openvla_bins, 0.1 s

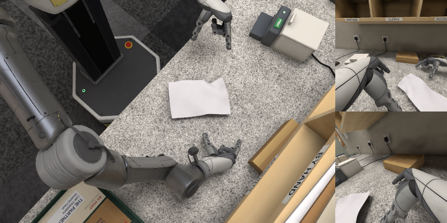R 183 92 920, 15 -58 80, 97 23 -2, 68, tips 9 -6 134, 16 109 135, 7 48 80, -11 43 71. L 139 -223 874, -10 74 66, -96 -26 15, 68, tips 9 7 134, 16 -108 135, 7 -47 80, -11 -44 71. Camera 953, -1 -23 -97

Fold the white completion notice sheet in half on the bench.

128 128 128 128 128 128 168 128 128 128 128 128 128 128 128 128 128 128 128 132 125 126 130 130 131 167 128 128 128 128 128 128 128 128 128 128 128 128
